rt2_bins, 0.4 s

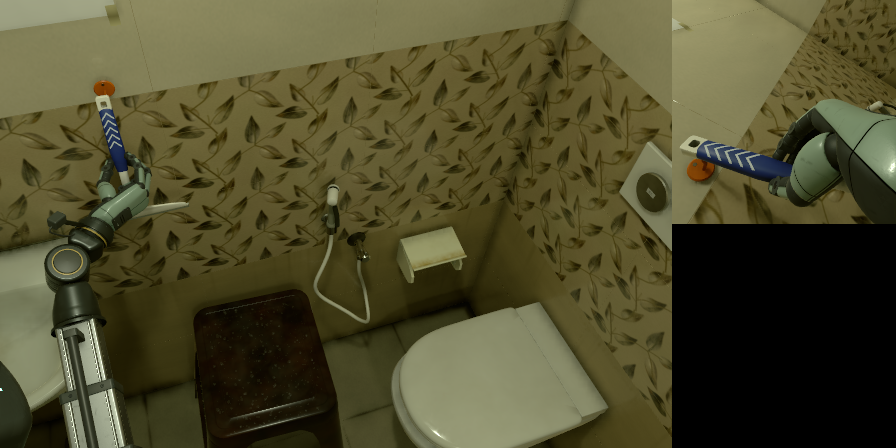R 136 740 1114, 1 99 11, 100 0 -2, 17, tips 15 31 124, 23 63 125, 5 63 125, -10 43 56. Camera 246 -145 1886, 23 61 -76, 95 -32 3

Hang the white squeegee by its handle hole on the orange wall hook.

0 129 135 125 128 128 128 249 128 128 128 128 127 127 128 128 128 128 128 128
